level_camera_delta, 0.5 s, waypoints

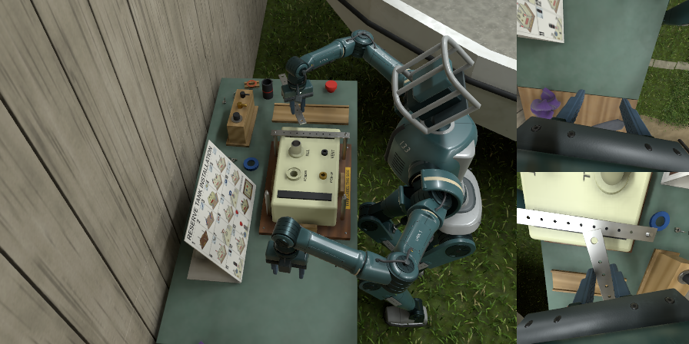R 47 1380 1411, 0 100 0, -97 0 -24, 27. L -13 1301 681, 0 100 0, 97 0 -22, 64. Base. Camera 1593, -6 78 63, 100 8 0

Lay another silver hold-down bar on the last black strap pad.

R544480325500433500473 L500500500500500500500 B500500500
